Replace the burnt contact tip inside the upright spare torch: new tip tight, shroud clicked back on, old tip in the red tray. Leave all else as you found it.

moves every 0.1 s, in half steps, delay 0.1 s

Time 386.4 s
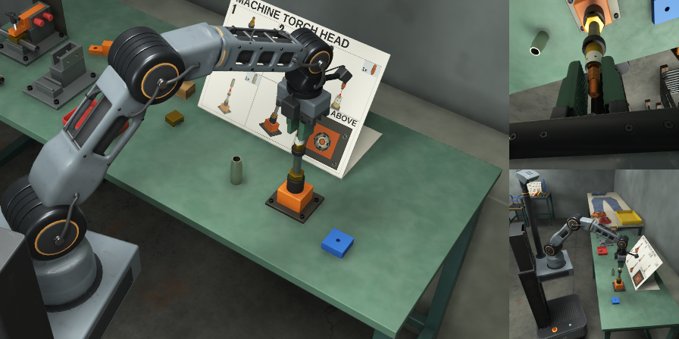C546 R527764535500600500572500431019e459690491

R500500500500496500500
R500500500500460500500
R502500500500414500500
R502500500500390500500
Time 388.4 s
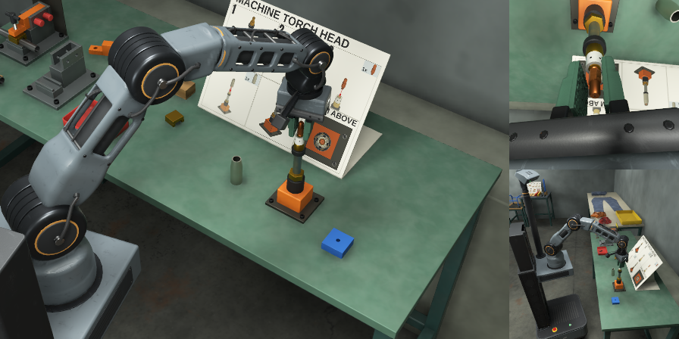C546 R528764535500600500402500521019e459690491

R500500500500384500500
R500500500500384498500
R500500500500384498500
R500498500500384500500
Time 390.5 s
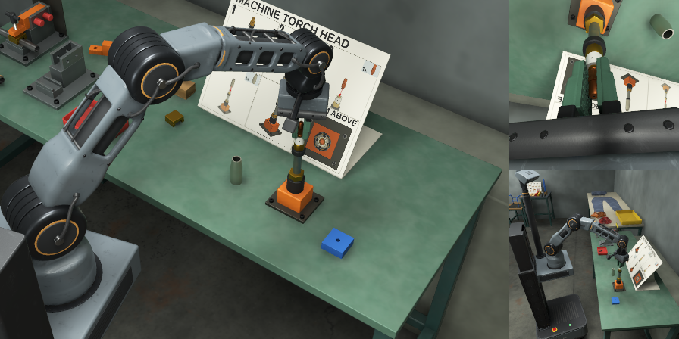C546 R528764535500600500402500522010e459690491

R502500500500616500500
R502500500500616500500
R502500500500616500500
R502500500500616500500
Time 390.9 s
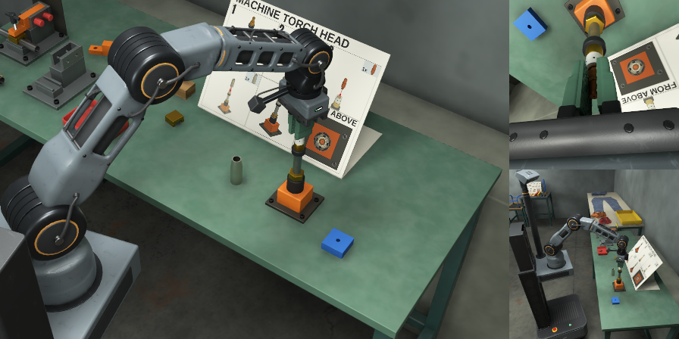C546 R527764535500600500453500588010e459690491

R502500500500618500500
R502500500500616500500
R502500500500616500500
R502500500500616500500
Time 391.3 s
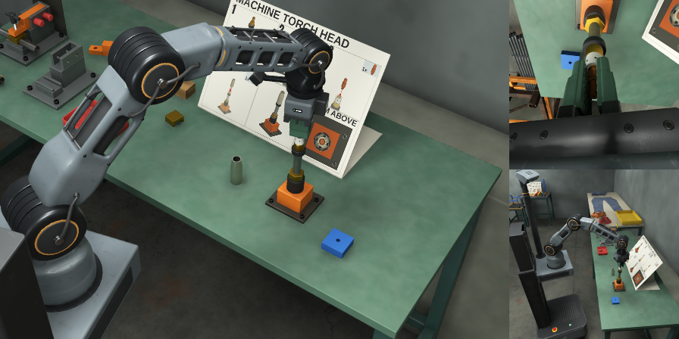C546 R527764535500600500538500593010e459690491

R502500500500618500500
R502500498500616500500
R502500498500616498500
R502500498500616498500
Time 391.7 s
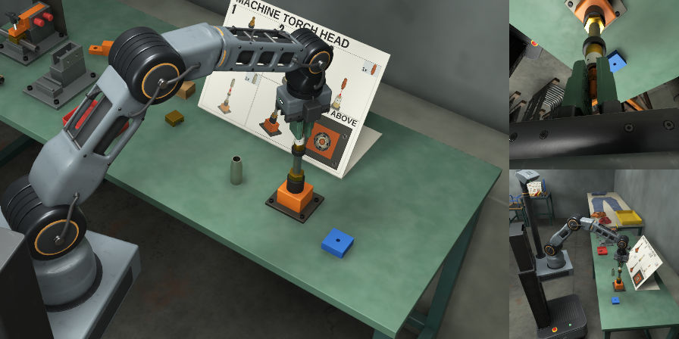C546 R528764535500600500595500530010e459690491

R502500498500616500500
R502500498500616500500
R500500498500608500510
R500500498500568500509
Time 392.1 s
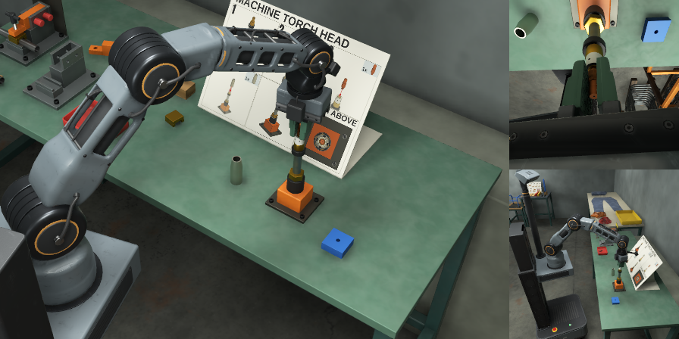C546 R528764535500600500585500447010e459690491

R500500498500526500500
hold
hold
hold
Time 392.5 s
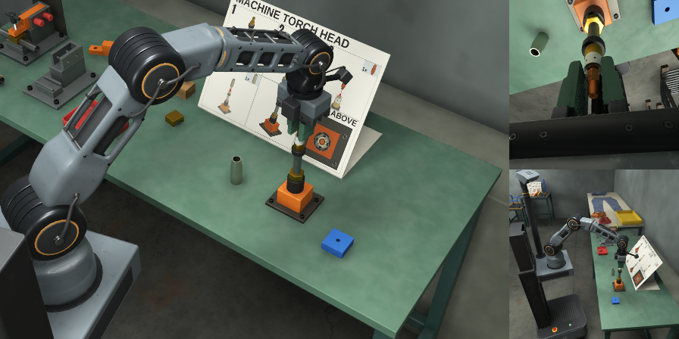C546 R528764535500600500572500430019e459690491

R500500502500490500500
R500500500500450500500
R500500500500408500500
R500500500500388500500
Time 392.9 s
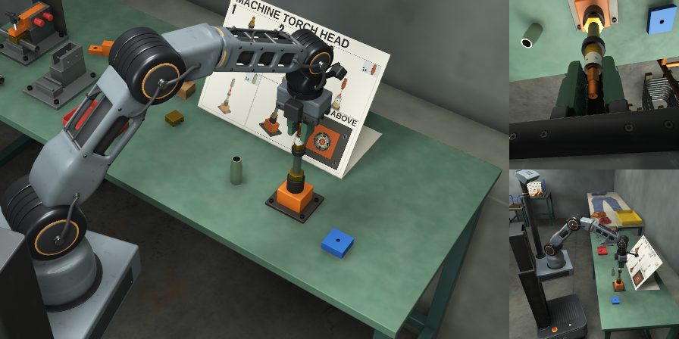C546 R528764535500600500587500451019e459690491

R500500500500384500500
R500500500500384500500
R500498500500384500500
R500498500500384500500
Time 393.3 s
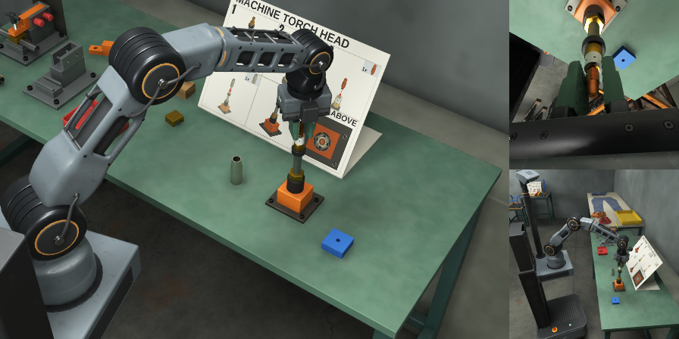C546 R528764535500600500594500535019e459690491

R500500500500384500500
R500500500500382500500
R500500500500384500500
R500500500500384500500
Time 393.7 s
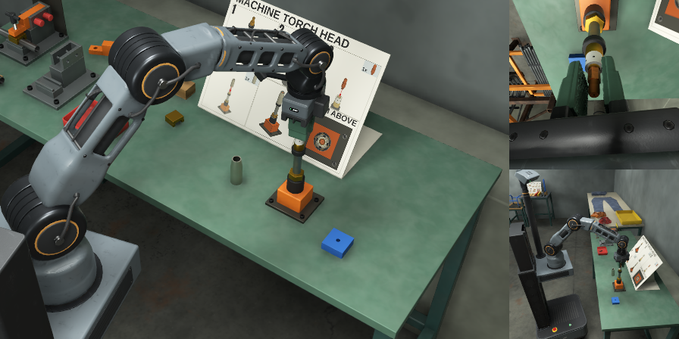C546 R528764535500600500534500594019e459690491

R500500500500384500500
R500500500500384500500
R500500500500384500500
R500500500500384500500
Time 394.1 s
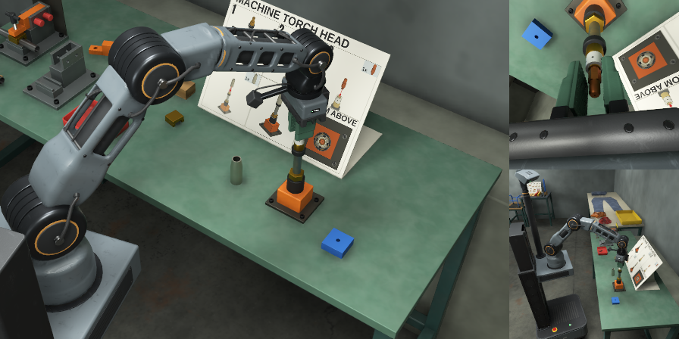C546 R528764535500600500450500586019e459690491

R500500500500384500500
R500500500500384500500
R500500500500382500500
R500500500500384500500
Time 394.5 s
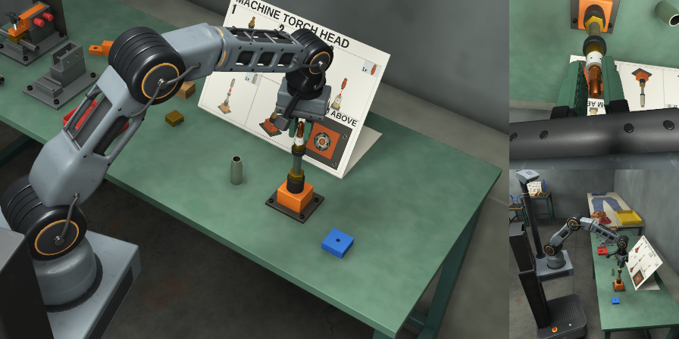C546 R528764535500600500401500517019e459690491

R500500500500384500500
R500500500500384500500
R500500500500384498500
R500500500500384498500
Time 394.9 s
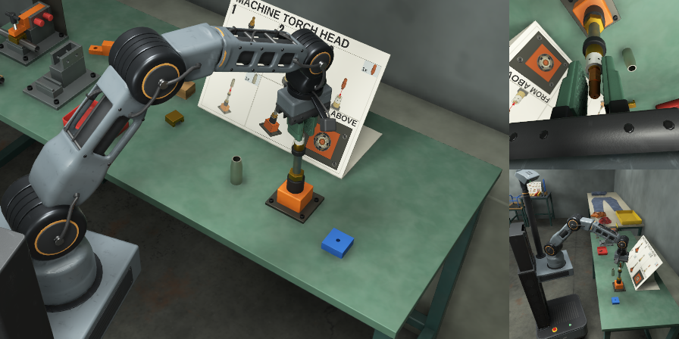C546 R528764535500600500424500436019e459690491

R498500500500390500481
R500500500500432500500
R500500500500476500500
hold
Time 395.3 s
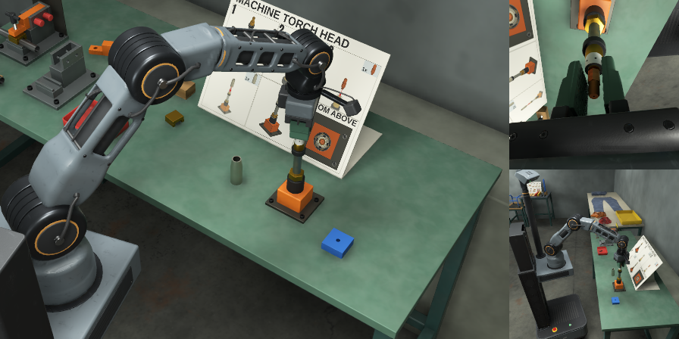C546 R528764535500600500476500403016e459690491

hold
hold
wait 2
R500500500500548500500
R500500500500598500500
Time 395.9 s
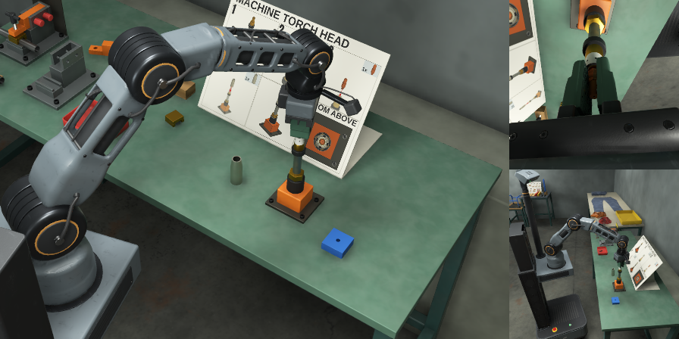C546 R528764535500600500477500403010e459690491

R500500500500614500500
R500500500500616500500
R500500500500616500500
R500500500500616500500
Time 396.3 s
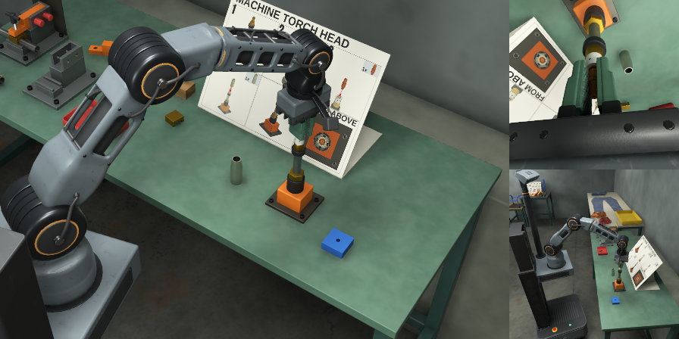C546 R528764535500600500415500448010e459690491

R500500500500616500500
R500500500500616500500
R502500500500618500500
R502500500500618500500
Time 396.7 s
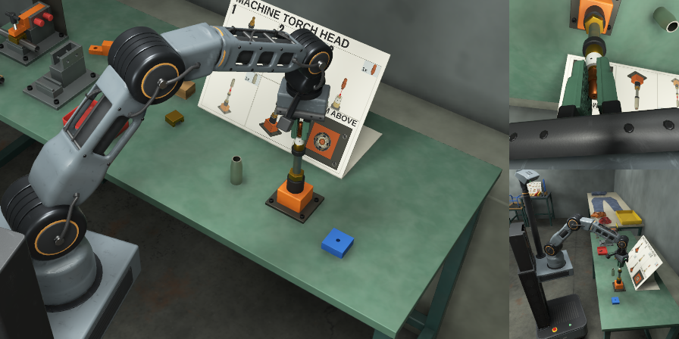C546 R528764535500600500405500532010e459690491

R502500500500616500500
R502500500500616500500
R502500500500616500500
R502500500500616500500
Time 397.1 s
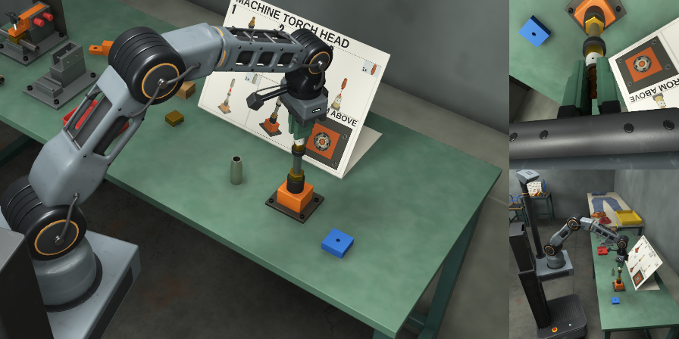C546 R527764535500600500463500593010e459690491

R502500500500618498500
R502500500500616498500
R502500500500616500500
R502500500500616500500
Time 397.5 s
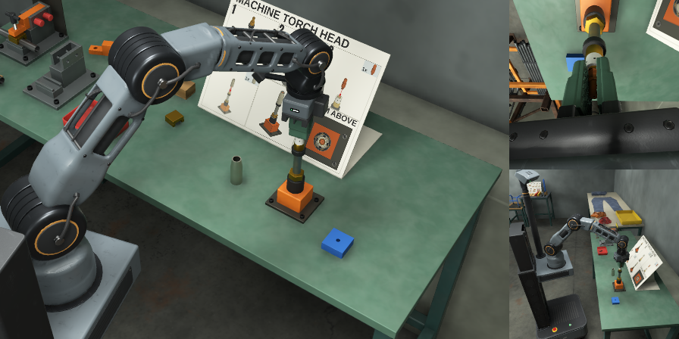C546 R527764535500600500548500588010e459690491

R502500498500616498500
R502500498500616498500
R502500498500618500500
R502500498500618500500
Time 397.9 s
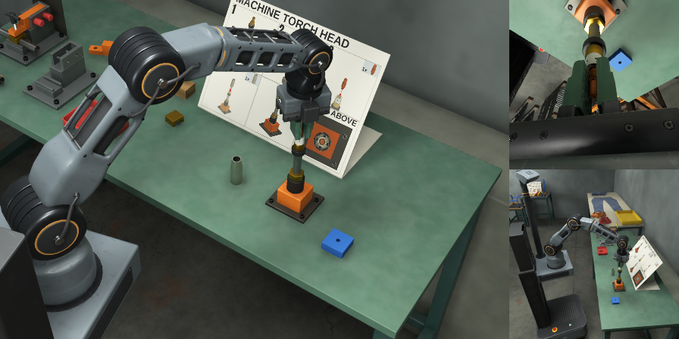C546 R528764535500600500598500520010e459690491

R502500498500616500500
R500500498500608500510
R500500498498568500509
R500500498498524500500
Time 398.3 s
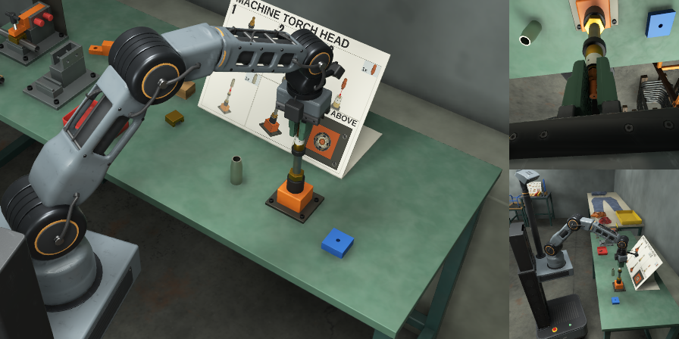C546 R528764535500600501579500439010e459690491

hold
R500500500500492500500
R500500500500450500500
R500500500500408500500
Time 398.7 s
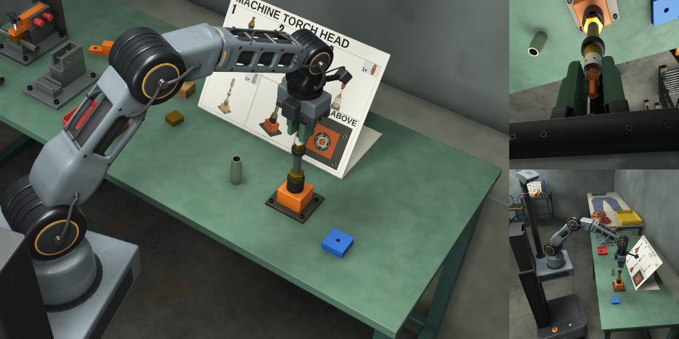C546 R528764535500600500574500432019e459690491

R500498500500388500500
R500498502500384500500
R500500500500382500500
R500502500500382500500
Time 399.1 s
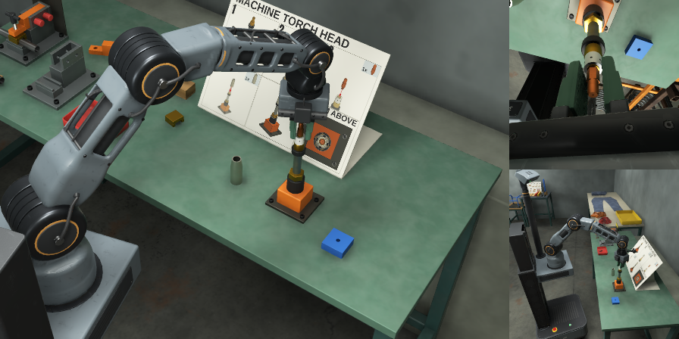C546 R528764535500600500600500502019e459690491

R500500500500384500500
R500500500500384500500
R500500500500384500500
R500500500500384502500
